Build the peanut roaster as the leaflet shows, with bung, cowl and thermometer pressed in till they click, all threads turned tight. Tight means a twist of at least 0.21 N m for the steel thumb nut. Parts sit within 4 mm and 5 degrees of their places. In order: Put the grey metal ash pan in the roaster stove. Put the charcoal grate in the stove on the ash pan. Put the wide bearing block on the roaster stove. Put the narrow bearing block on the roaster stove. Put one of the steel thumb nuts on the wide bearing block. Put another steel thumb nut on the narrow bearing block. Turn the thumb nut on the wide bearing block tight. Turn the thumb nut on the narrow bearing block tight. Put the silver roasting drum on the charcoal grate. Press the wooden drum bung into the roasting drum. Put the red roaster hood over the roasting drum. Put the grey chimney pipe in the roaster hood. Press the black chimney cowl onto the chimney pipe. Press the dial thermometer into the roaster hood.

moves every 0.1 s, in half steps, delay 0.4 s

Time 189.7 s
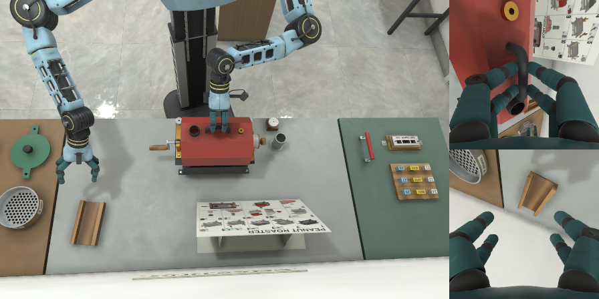C568 R399750317480580443591536519079t518452631i519547631m481547631r481453631e386668411 L515726356502583445503445417007t519510631i519487631m481486631r481509631e580687425

L501506504
L501506504
L501506504
L501506504
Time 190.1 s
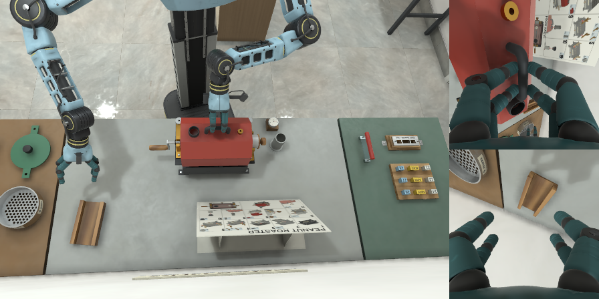C568 R399750317480580443591536519079t518452631i519547631m481547631r481453631e386668411 L515728356502584445504445416007t519510631i519487631m481486631r481509631e580688425

hold
hold
L501496504
hold
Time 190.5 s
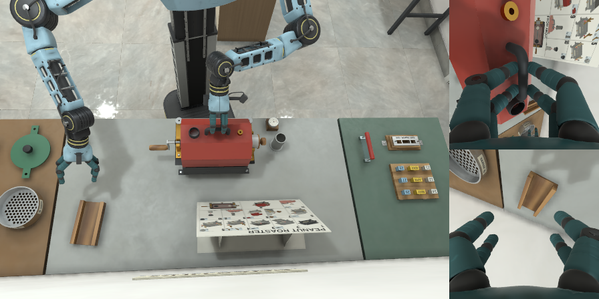C568 R399750317480580443591536519079t518452631i519547631m481547631r481453631e386668411 L515730356502584445504445416007t519510631i519487631m481486631r481509631e579688426

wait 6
Lt500477489i500537473m500539473r500465474
L501498504t500489495i500520490m500521490r500481490
Lt500501500i500499500m500499500r500501500
Lt500502500i500498500m500498500r500502500
Lt500504500i500496500m500496500r500504500
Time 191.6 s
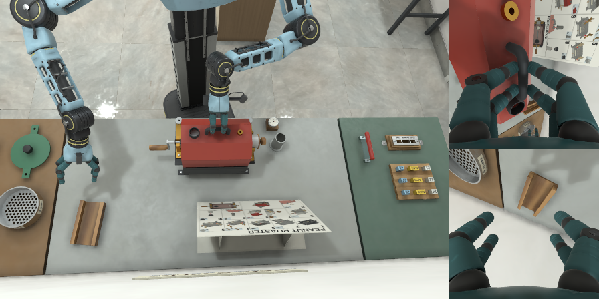C568 R399750318480580443591536519079t518452631i519547631m481547631r481453631e386668411 L515730356502584445504445417008t519510631i519486631m481486631r481510631e579688426

Lt500512500i500489500m500489500r500512500
Lt500526499i500477500m500478499r500525499
Lt500520500i500483500m500483499r500520500
Lt500511500i500490500m500490499
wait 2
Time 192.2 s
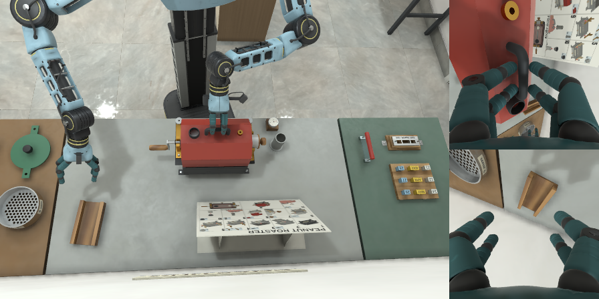C568 R399750318480580443591536519079t518452631i519547631m481547631r481453631e386668411 L514730356502584445504445417024t519519631i519479631m481479632r481518631e579688426

L501496504
L500494510
L500482518
L503468529
L513456541501498507500
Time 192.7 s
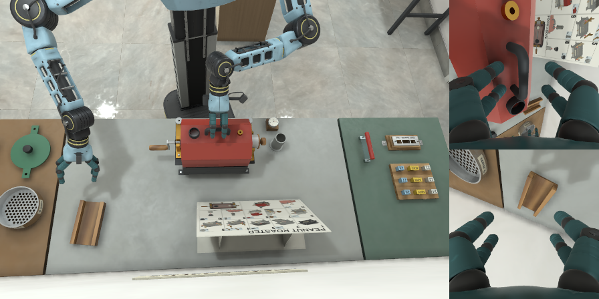C568 R399750318480580443591536519079t518452631i519547631m481547631r481453631e386668411 L514730356502584445504445416053t519535631i519466631m481465631r481534631e579688426

L529454554500492516500
L555468564502480527500
L582492567503466539500
L605522564506452545500
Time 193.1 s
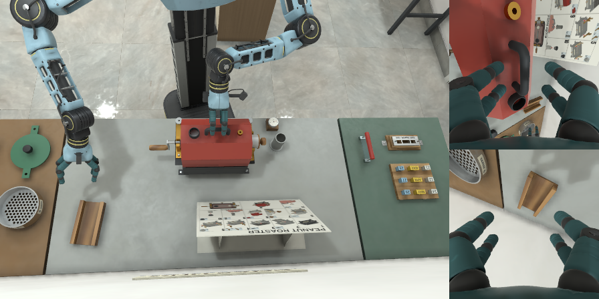C568 R399750317480580443591536519079t518452631i519547631m481547631r481453631e386668411 L514726359502584445504445417053t519535631i519466631m481465631r481535631e582687426

L621548556507442546500
L629566546507434540500
L630578538507430533500
L628582529504428530500
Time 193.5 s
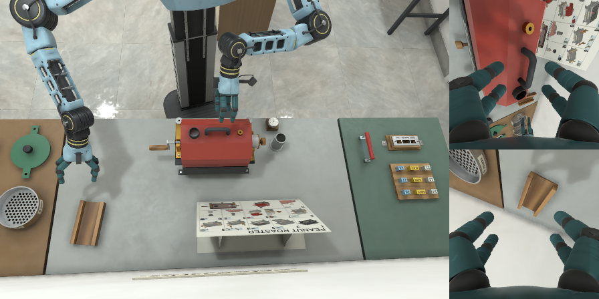C568 R399750318480580443591536519079t518452631i519547631m481547631r481453631e386668411 L524722370494584445525448418053t519535631i519466631m481465631r481535631e596691438

L628586524502426527500
L626592518500428528500
L618598511499430530500
L608602502494434534500
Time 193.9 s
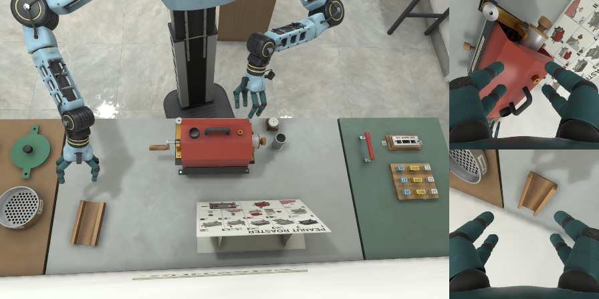C568 R399750318480580443591536519079t518452631i519547631m481547631r481453631e386668411 L546734377495584446566462435053t519535631i519466631m481465631r481535631e608694459

L593602493491440536500
L574592489491450533500
L554578487493462529500
L533556486495476519500
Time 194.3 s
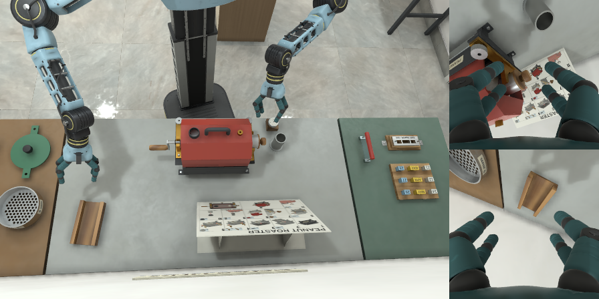C568 R399750318480580443591536519079t518452631i519547631m481547631r481453631e386668411 L570753380504584446595480476053t519535631i519466631m481465631r481535631e611695472

L515536490496486511500
L506518495
L502506499
hold
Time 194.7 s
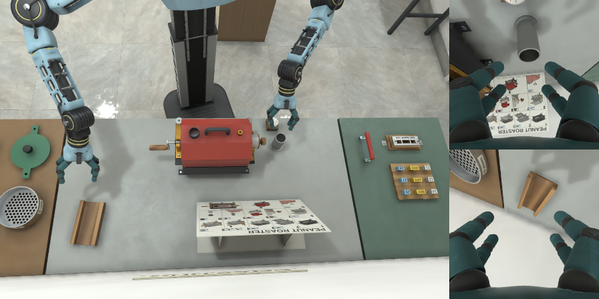C568 R399750318480580443591536519079t518452631i519547631m481547631r481453631e386668411 L581766377503582443600497500053t519535631i519466631m481465631r481535631e609699475

hold
hold
hold
L501500502
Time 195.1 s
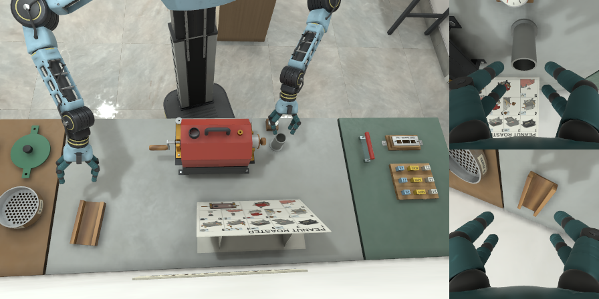C568 R399750318480580443591536519079t518452631i519547631m481547631r481453631e386668411 L582770376503582443600500504053t519535631i519466631m481465631r481535631e608700475

L500500500
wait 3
L504514492
L503528479500500503500
L505542468
L502548462
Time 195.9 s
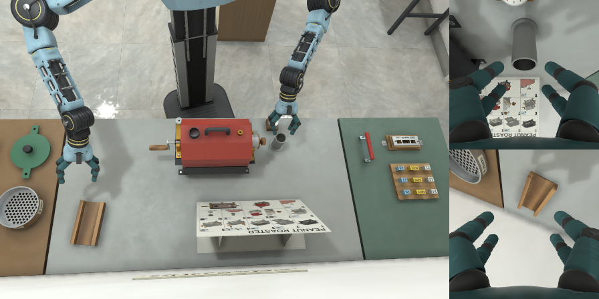C568 R399750318480580443591536519079t518452631i519547631m481547631r481453631e386668411 L582770376503582443600500504053t519535631i519466631m481465631r481535631e608700475

L500544469
L501532479
L501516492
hold
